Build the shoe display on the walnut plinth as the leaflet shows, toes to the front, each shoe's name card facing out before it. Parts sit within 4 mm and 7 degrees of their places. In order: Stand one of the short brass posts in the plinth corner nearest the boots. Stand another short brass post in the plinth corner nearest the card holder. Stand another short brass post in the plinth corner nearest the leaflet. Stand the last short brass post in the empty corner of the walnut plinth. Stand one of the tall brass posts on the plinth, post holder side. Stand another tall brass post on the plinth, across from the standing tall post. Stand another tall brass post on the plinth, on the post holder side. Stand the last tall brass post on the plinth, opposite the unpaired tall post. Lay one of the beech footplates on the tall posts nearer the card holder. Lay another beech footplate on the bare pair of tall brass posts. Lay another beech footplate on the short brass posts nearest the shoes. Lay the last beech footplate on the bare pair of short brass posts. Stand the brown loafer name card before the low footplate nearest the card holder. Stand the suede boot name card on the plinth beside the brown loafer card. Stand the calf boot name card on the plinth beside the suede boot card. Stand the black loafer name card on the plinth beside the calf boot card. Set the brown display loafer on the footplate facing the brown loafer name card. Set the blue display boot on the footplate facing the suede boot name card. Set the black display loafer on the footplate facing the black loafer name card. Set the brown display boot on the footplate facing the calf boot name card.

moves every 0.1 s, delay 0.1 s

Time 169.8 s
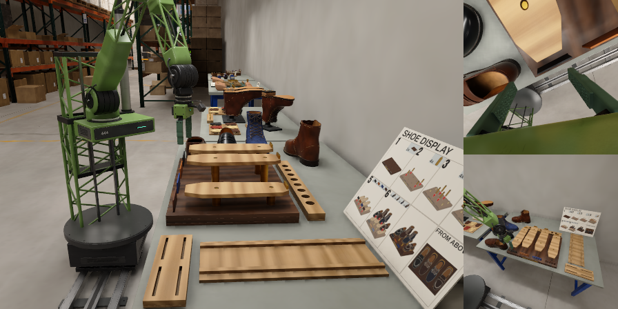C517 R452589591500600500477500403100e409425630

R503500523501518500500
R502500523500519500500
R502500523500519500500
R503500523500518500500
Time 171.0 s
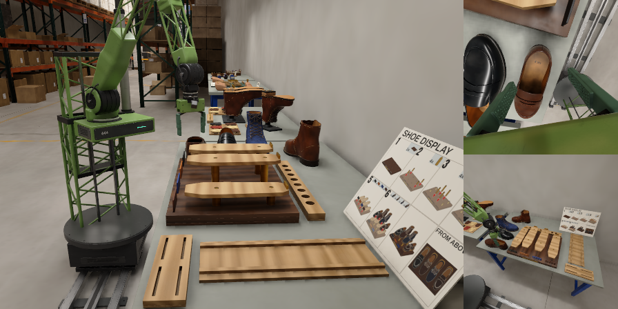C517 R455589621500600500412500452100e414420648

R503500522501518500500
R503501523501519500500
R502500522500518500500
R502500521500516500500
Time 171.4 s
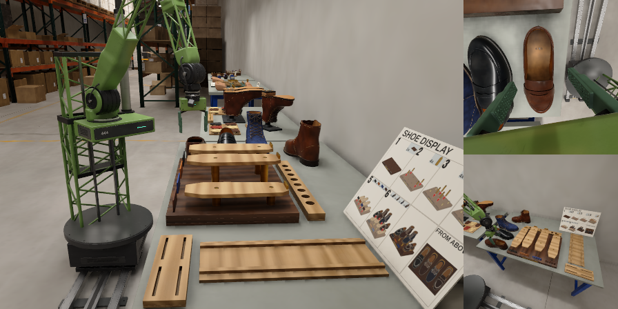C517 R456589632500600500402500481100e415419654

R502500517500513500500
R501501511500509500500
R500503506500505500500
R500507503
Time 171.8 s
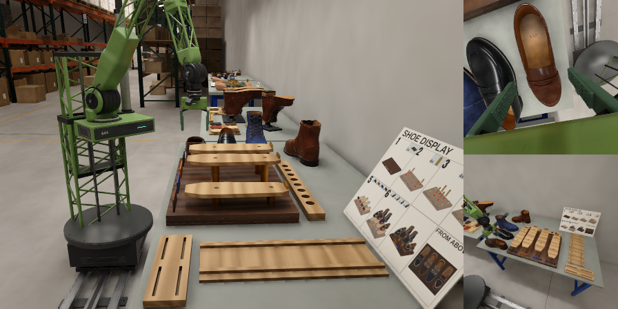C517 R457589637500600500400500495100e417419657

R501508501501501500500
hold
R500500499500500500500
R500499500
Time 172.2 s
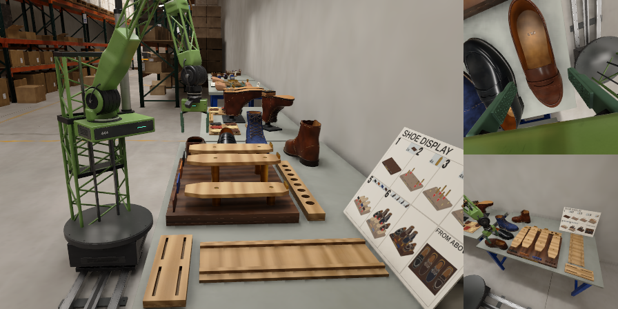C517 R457591637500600500400500497100e418421656

hold
hold
R500509500
R500519499
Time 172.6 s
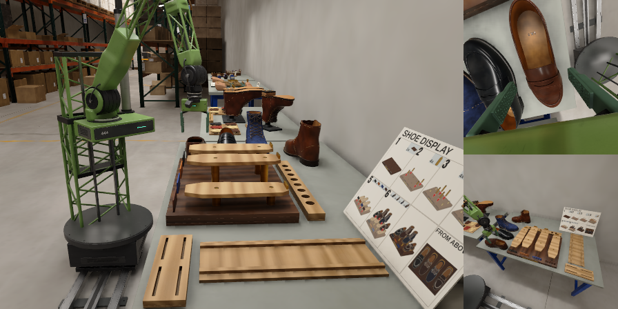C517 R457591637500600500400500496100e420421656

R500527499
R500529500
R500533500
R500534500
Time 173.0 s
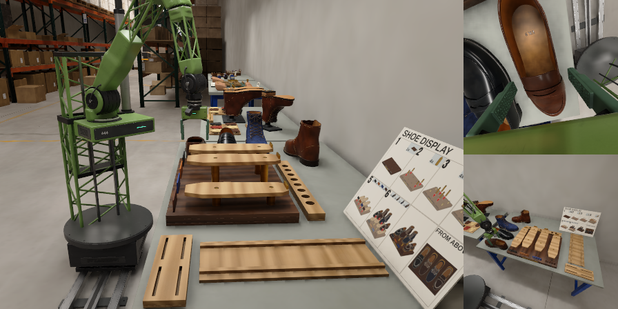C517 R457603637500600500400500497100e430430650

R500527500
R500518500
R500509500
hold
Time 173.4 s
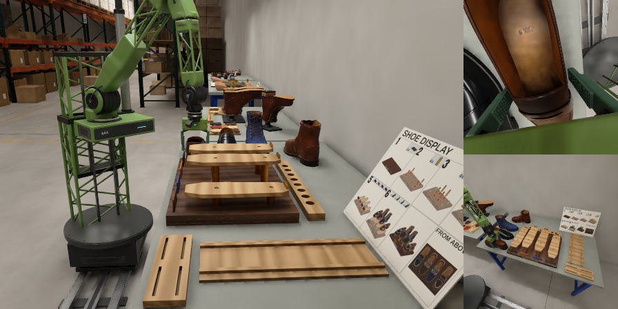C517 R457614637500600500400500496100e437437647

hold
hold
R500500500500500500469
hold
hold
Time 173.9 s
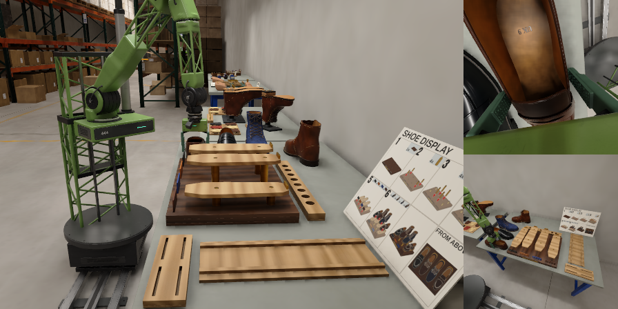C517 R457614637500600500400500496093e437437647

hold
hold
hold
hold
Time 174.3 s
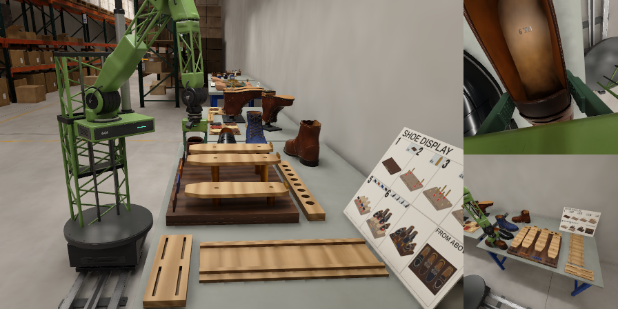C517 R457614637500600500400500496078e437437647

hold
hold
R500493500
R500485500
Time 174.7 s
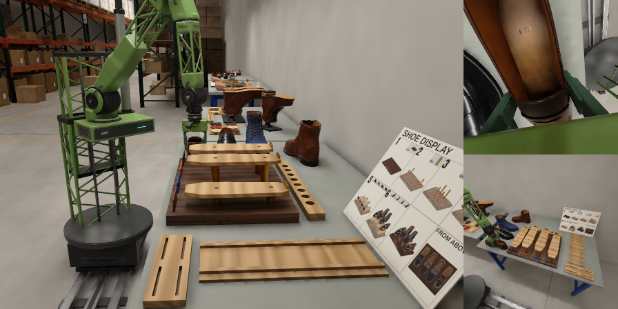C517 R457614637500600500400500496075e437436647

R501470498500499500500
R503457495500497500500
R505450488500494500500
R508450481500491500500
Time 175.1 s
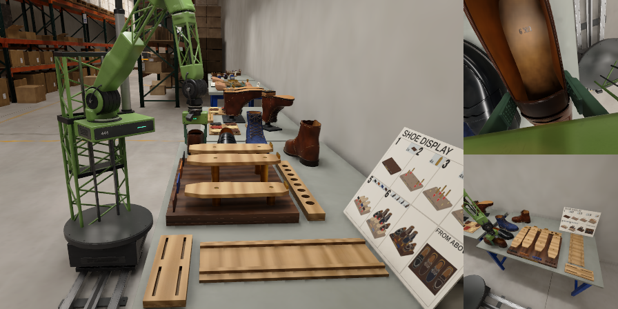C517 R458600636500600500400500493075e424425652

R512453474500488500500
R514455470500485499500
R516462466500484499500
R517470464500483500500
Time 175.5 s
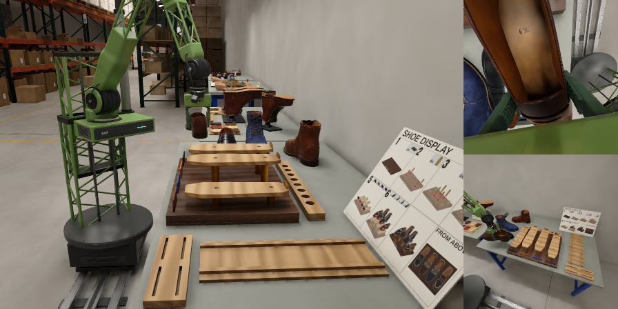C517 R463580624500600500404500473075e411417653

R518482463500482500500
R518492462499481500500
R517497462499481500500
R517499463500482500500
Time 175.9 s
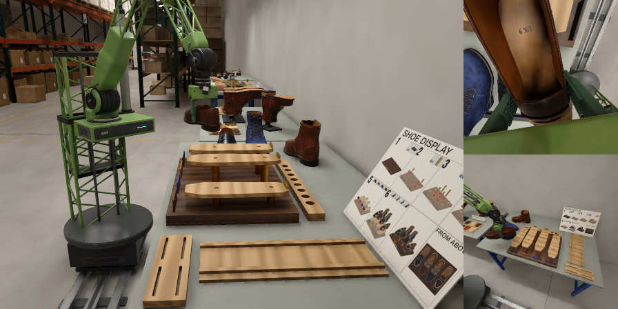C517 R471574608500600500415500447075e411420646

R516499465500483500500
R515499469500485500500
R511499478500489499500
R507499486500494499500
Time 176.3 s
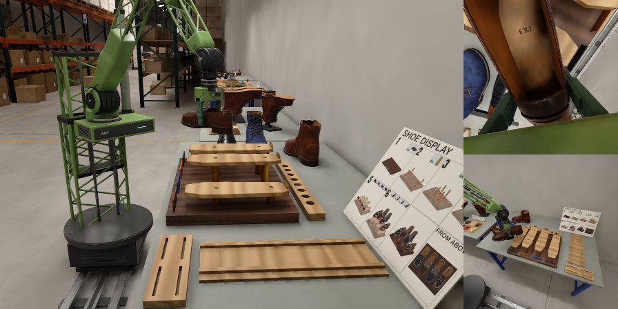C517 R477574594500600501430500428075e415425638

R503498494499497500500
hold
hold
R499499500
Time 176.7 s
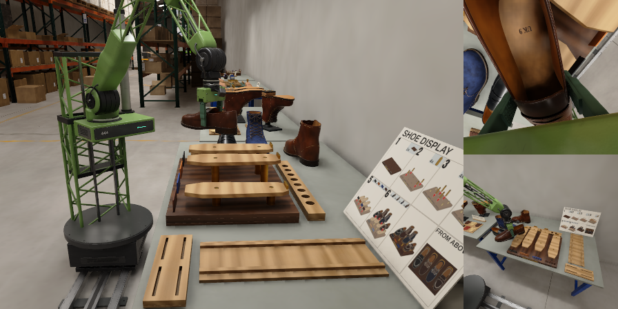C517 R479574592500600500433500425075e415425638

hold
hold
B503498500
B510492500
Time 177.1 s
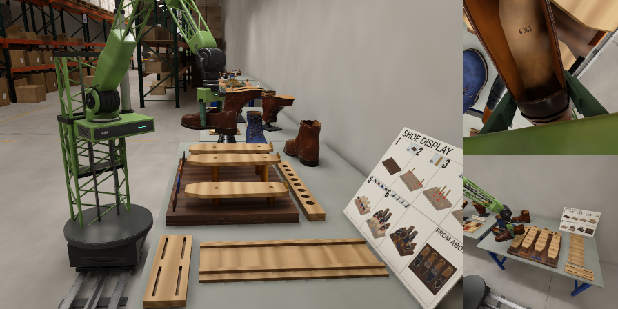C517 R478574591500600500433500425075e415425637

B519482500
B529474500
B538467501
B543462501
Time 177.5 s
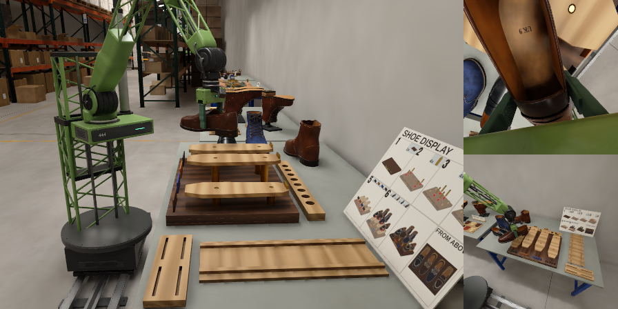C517 R480574576500600500433500425075e417425622

B546459501
B547458501
B545459501
B541463500
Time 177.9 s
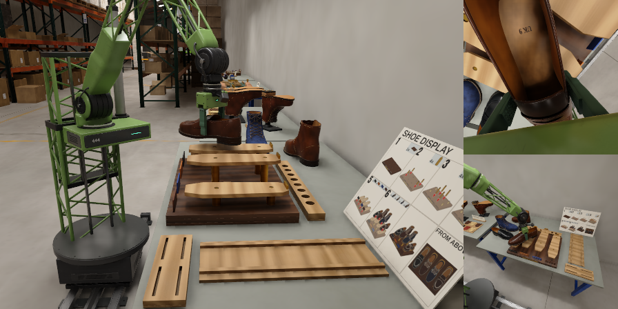C517 R482574550500600500434500425075e419425596

B536469500
B528475501
B518483501
B508492500
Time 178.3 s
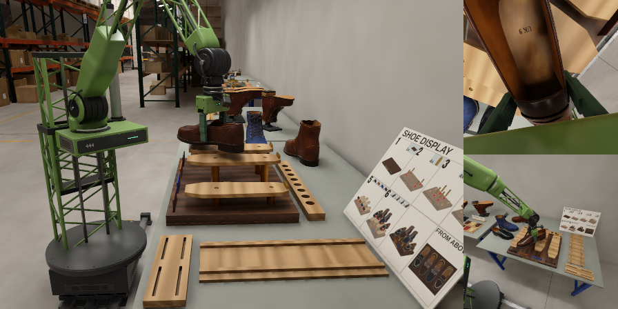C517 R484574533500600500434500425075e420425579

hold
hold
hold
hold
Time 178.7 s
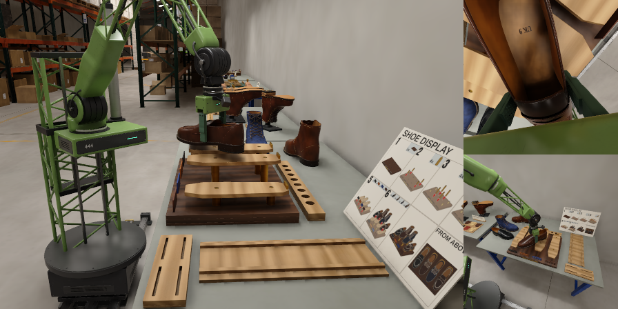C517 R484574533500600500434500425075e420425579

hold
hold
R502499496500498500500
R504499491500495500500
R508499483500492500500
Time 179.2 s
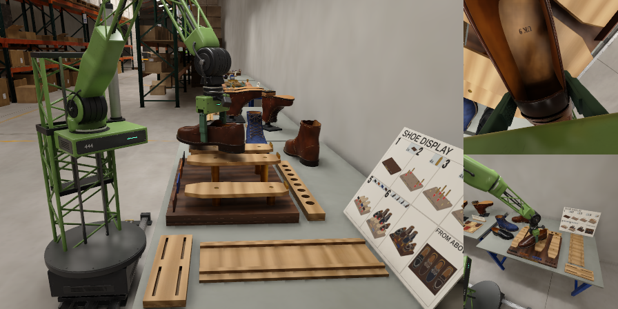C517 R484574531500600500436500423075e421426577

R511498475500488500500
R515499469500485500500
R517499466500483500500
R517499465500483500500
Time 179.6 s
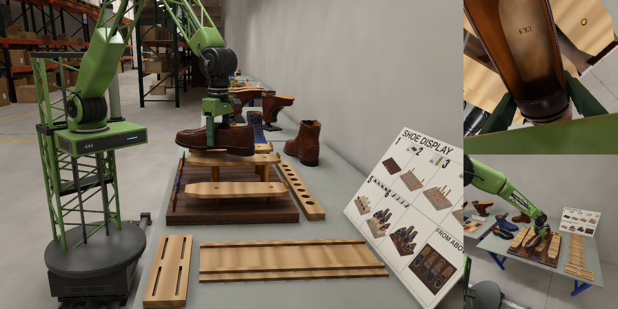C517 R491574518500600500455500411075e424432570

R516499464500483500500
R516499465500483500500
R517499465500482500500
R517499465500482500500
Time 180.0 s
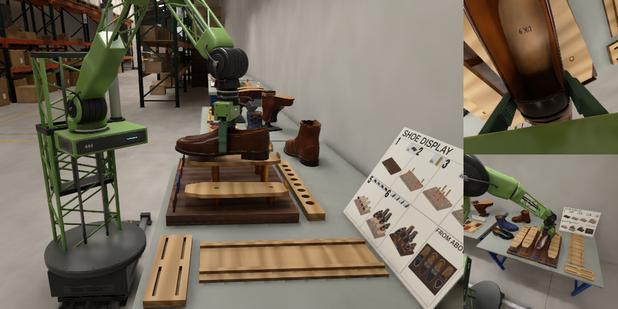C517 R498574503500600501480501402075e428440561

R516500465499483500500
R514506469499485500500
R512513474500488500500
R508523482500492500500
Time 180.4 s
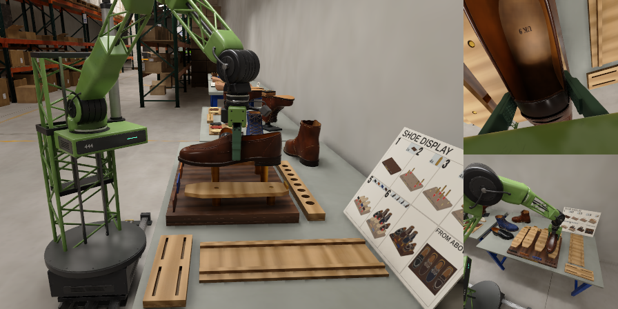C517 R504577490499600500503500400075e433449553

R504529490500495500500
R501524497
R500516499
R500506500
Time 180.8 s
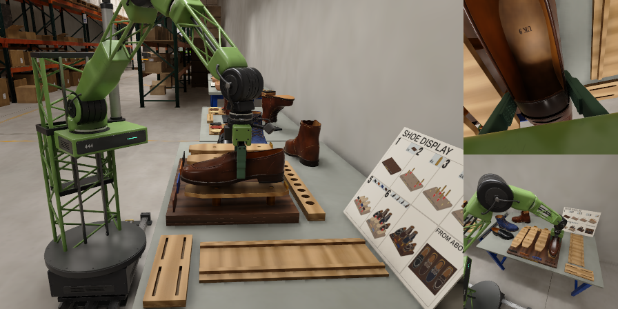C517 R505587487499600500508500400075e436455549

R500501501
hold
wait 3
R500498501
hold
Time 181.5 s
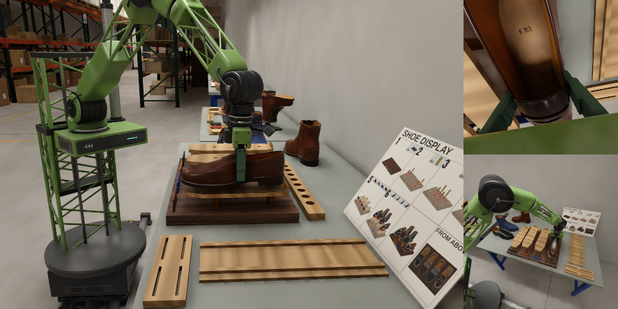C517 R505588487499600500508500400075e437456549

hold
hold
R500503500499500500500
R500506500
R500508500
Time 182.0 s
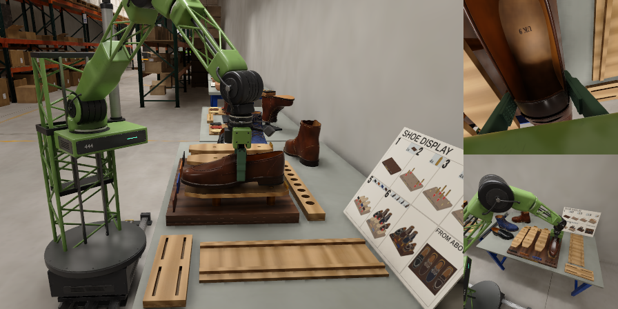C517 R505589487500600500508500400075e437456549

R500507500
R500505500
R500503500
hold
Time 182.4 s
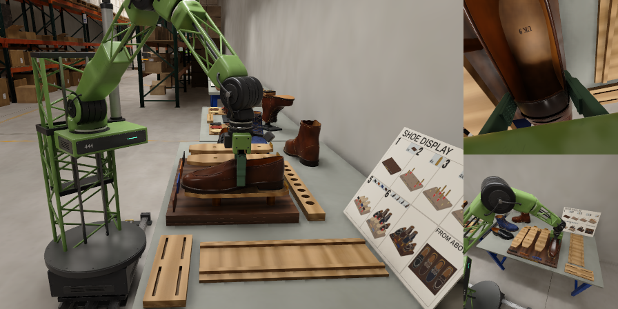C517 R505592487500600500508500400075e438457548

R500500500499500500500
hold
hold
R500501500500500500525
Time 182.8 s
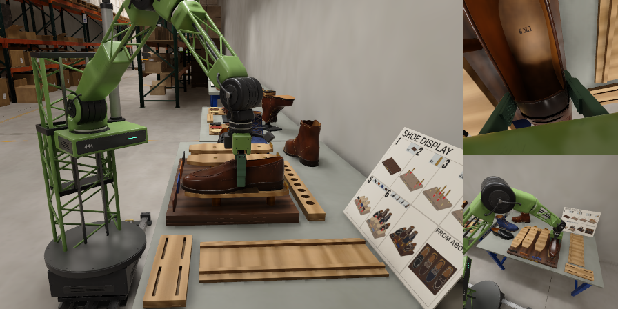C517 R505592487500600499508499400075e438457548

hold
hold
hold
hold
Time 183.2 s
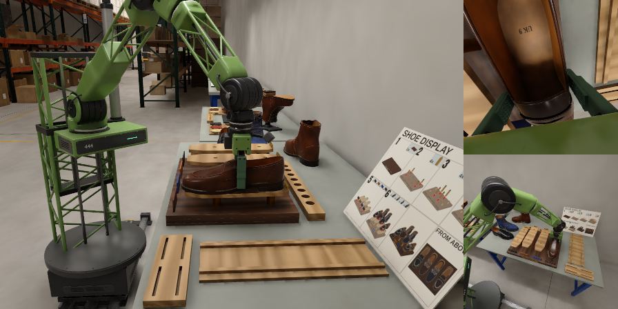C517 R505593487500600499508499400100e438457548

hold
R500499500
R500493500
R500485500
R500471500
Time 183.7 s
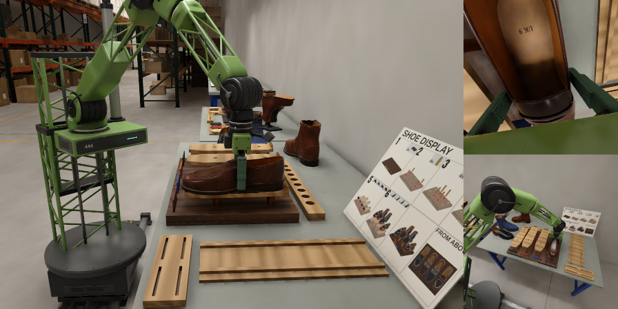C517 R505591487500600499508499400100e437456549

R500460500
R500452501500499500500
R500454503500498500500
R501464509500495500500
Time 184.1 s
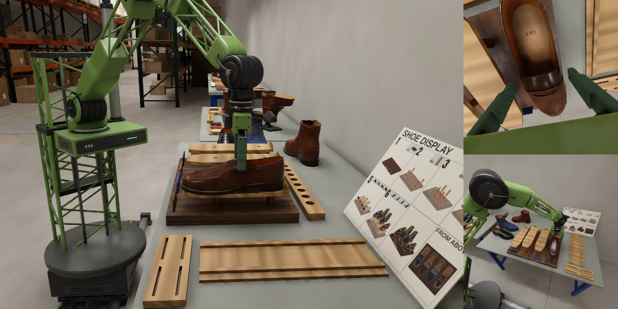C517 R506571488500600499509499400100e432447554

R501476517500492500500
R502489526500487500500
R502497533500483500500
R503500537501481500500
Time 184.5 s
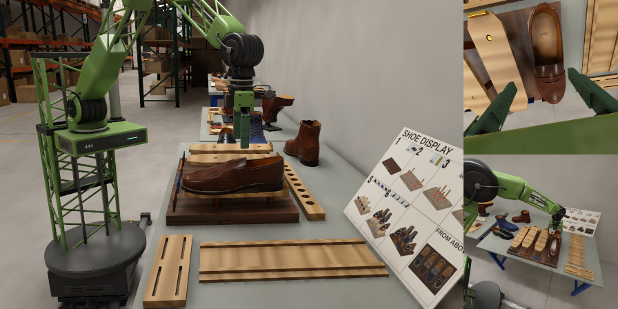C517 R506565496500600499524499403100e430441562

R503500537501481500500
R504501537500481500500
R504502538500481500500
R503504538500481500500
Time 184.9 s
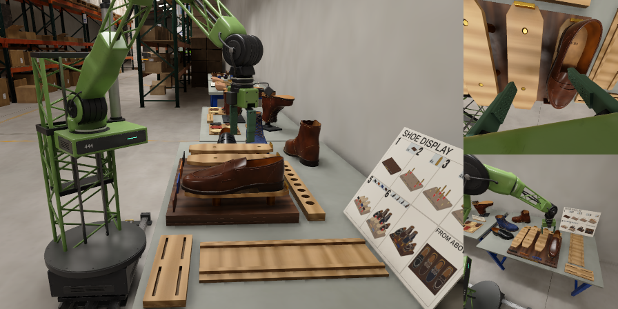C517 R507565512501600499550499414100e430436571

R503507537500481500500
R503510538500481500500
R503512537500482501500
R503512535501483501500
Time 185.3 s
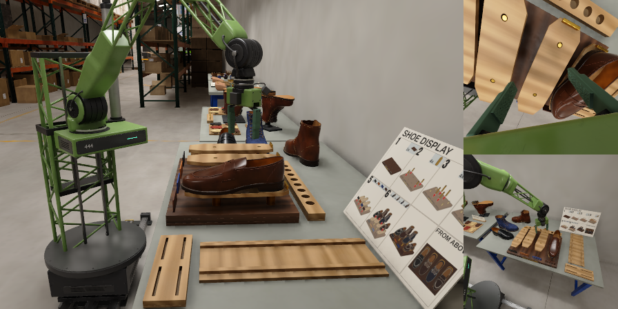C517 R508568529501600499573499431100e432433579

R503510532501484500500
R502507523500488500500
R501504514500493500500
R501502506
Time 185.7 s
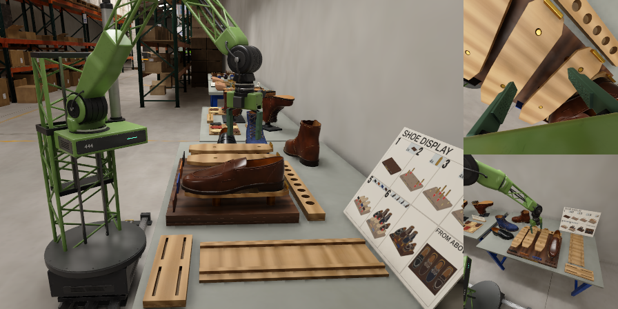C517 R510572540500600499585499448100e434432584

hold
hold
hold
B499501501
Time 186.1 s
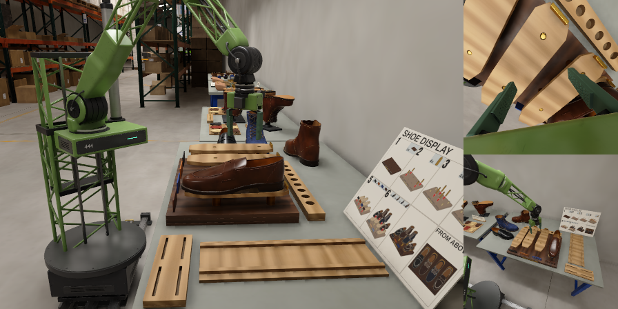C517 R510572541501600499586499449100e434432584

B494506510
B485514525
B476522543
B469530556
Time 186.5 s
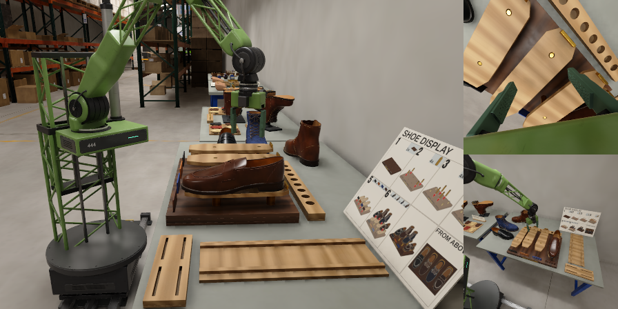C517 R516572562501600500589499455100e438432599

B466536564
B466538564
B471535559
B479530548
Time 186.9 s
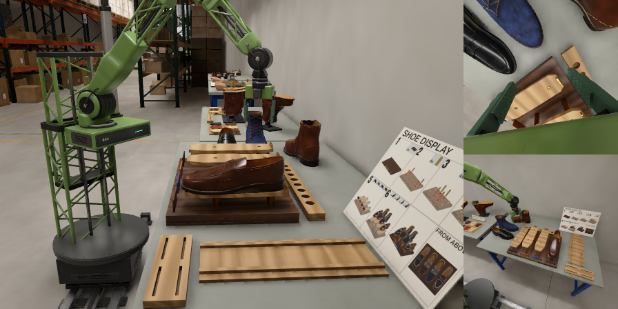C517 R529572620501600499596499472100e445432642

B487521533
B494509515
hold
hold
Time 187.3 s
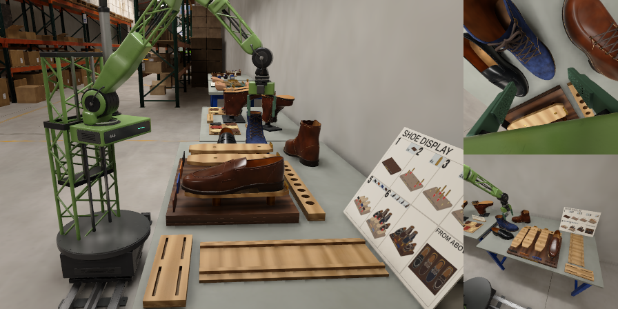C517 R531572639501600499598499478100e446432656

hold
hold
hold
R499499504500498500500
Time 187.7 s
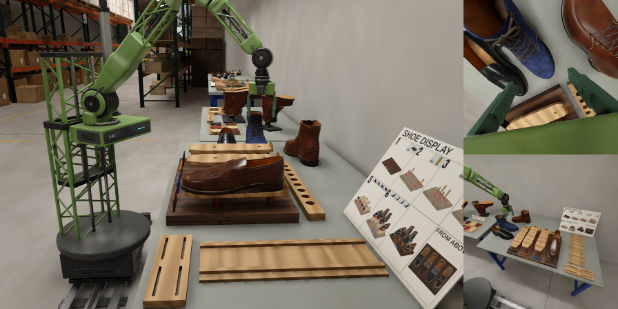C517 R531572639501600500598499478100e446432656

R498497509500495500500
R496494517500491500500
R494492523500488500500
R493492528500485501500
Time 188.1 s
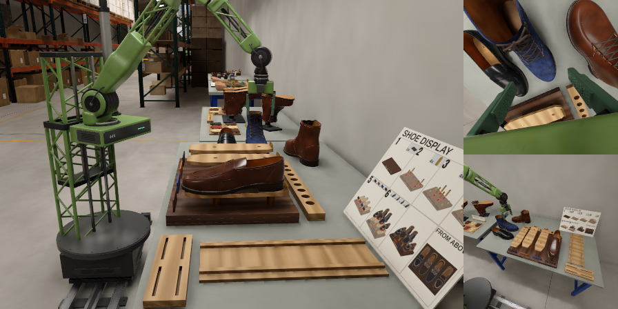C517 R530570646501600500600499490100e444430660

R493494528500485501500
R495498523500488501500
R496501515501492500500
R498507507501496500500
